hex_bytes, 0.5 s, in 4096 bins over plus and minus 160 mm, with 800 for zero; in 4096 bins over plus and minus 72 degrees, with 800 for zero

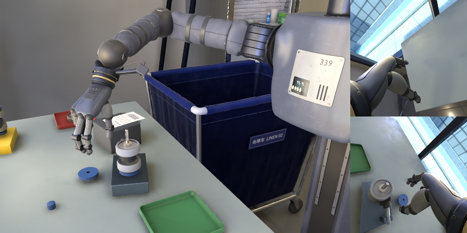R -193 348 670, 0 100 1, -47 1 -88, 69, tips 15 5 124, 24 89 126, 6 89 125, -10 40 66, -21 39 59. L 219 236 213, 0 100 0, 85 0 52, 96, tips 15 12 123, 21 -106 124, 4 -106 125, -13 -107 122, -28 -104 102. Base. Camera 465, 0 39 92, 100 1 0

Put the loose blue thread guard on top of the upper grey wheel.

65587CAC97F980768347D800800800800800800800800800800800800800800800800800800800800800000800800800800800800800800800800800800800800800800800800
